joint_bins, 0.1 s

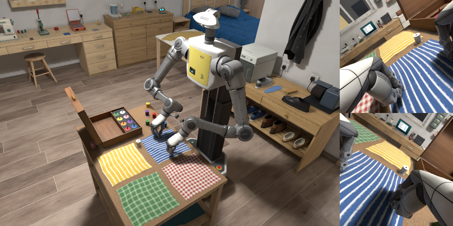R joints 35 18 -82 110 -3 -94 96, 465 53 18, 3 7 -100, 100 -4 3, 0, tips 18 43 132, 25 51 135, 6 51 133, -11 55 133. L joints -4 32 -33 126 2 -71 43, 471 224 19, 2 -8 -100, -100 4 -3, 0, tips 17 -41 132, 24 -49 134, 7 -49 134, -11 -56 133. Torso joints 778. Base. Camera 1045 1047 1054, -45 -67 -59, -84 54 2

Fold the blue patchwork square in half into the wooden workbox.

128 128 128 129 128 127 128 201 126 111 125 128 146 124 129 140 125 129 141 126 128 128 128 129 128 127 128 196 126 145 126 128 111 126 127 112 127 129 116 126 128 128 128 128
